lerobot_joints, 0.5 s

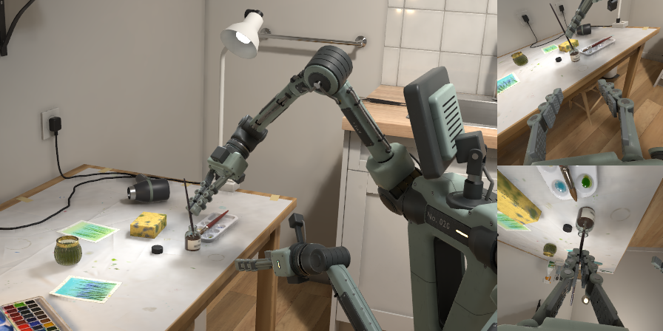R joints 145 2 118 115 88 75 53, 502 -453 110, 70 26 -66, -35 94 0, 4. L joints 51 15 -59 119 -127 54 8, 444 -223 62, 20 -91 -37, -98 -22 0, 70. Torso joints 168. Camera 1093 1135 752, -40 -87 -30, -91 41 3
{"right_j1.pos": 145.2, "right_j2.pos": 1.6, "right_j3.pos": 118.0, "right_j4.pos": 115.5, "right_j5.pos": 87.7, "right_j6.pos": 74.7, "right_j7.pos": 52.8, "right_grip.pos": 3, "left_j1.pos": 51.4, "left_j2.pos": 15.3, "left_j3.pos": -58.5, "left_j4.pos": 119.1, "left_j5.pos": -126.9, "left_j6.pos": 54.1, "left_j7.pos": 8.3, "left_grip.pos": 61, "t1.pos": 168.3}

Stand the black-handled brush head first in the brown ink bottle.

{"right_j1.pos": 145.2, "right_j2.pos": 1.5, "right_j3.pos": 118.0, "right_j4.pos": 115.4, "right_j5.pos": 87.7, "right_j6.pos": 74.7, "right_j7.pos": 52.9, "right_grip.pos": 37, "left_j1.pos": 51.3, "left_j2.pos": 15.3, "left_j3.pos": -58.5, "left_j4.pos": 119.1, "left_j5.pos": -126.8, "left_j6.pos": 54.1, "left_j7.pos": 8.3, "left_grip.pos": 61, "t1.pos": 168.3}
